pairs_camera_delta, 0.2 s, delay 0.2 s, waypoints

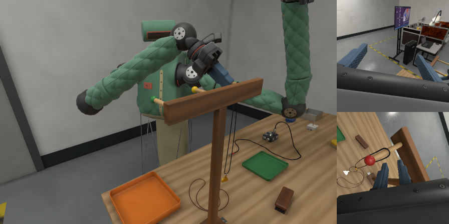R 182 -92 576, 64 75 -16, 15 -33 -93, 22. L 434 -363 523, -20 45 -87, -94 15 30, 110. Camera 652, -4 -92 -38

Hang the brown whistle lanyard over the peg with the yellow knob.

R: position x=-45 y=-41 z=+40 | L: position x=+0 y=+0 z=+0 rotation rx=-0.1 ry=+0.0 rz=+0.0
